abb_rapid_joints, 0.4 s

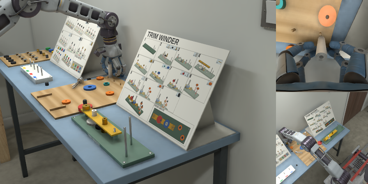R joints 82 53 60 1 61 -93, 414 -740 836, 2 -9 -100, 98 17 1, 36, tips 18 -26 131, 18 26 130, -18 26 147, -18 -26 147. Torso joints 300. Base. Camera -1006 -37 1335, 81 -47 -35, -51 -86 -4
MoveAbsJ [82.4,53.4,60.3,0.6,61.2,-92.7], vmax, fine, tool0;
g_MoveTo 35.8;
Set_thumb [18.4,-26.1,130.5];
Set_index [18.4,25.7,130.4];
Set_middle [-18.4,25.7,146.7];
Set_ring [-18.4,-26.0,147.0];
Set_torso [299.8];
Set_base [0.0,0.0,0.0];

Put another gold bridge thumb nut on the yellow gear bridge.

MoveAbsJ [82.4,53.4,60.5,0.6,60.9,-92.7], vmax, fine, tool0;
g_MoveTo 35.2;
Set_index [18.4,26.4,130.5];
Set_middle [-18.4,19.7,147.7];
Set_ring [-18.4,-19.0,147.0];
Set_base [0.1,0.0,0.0];
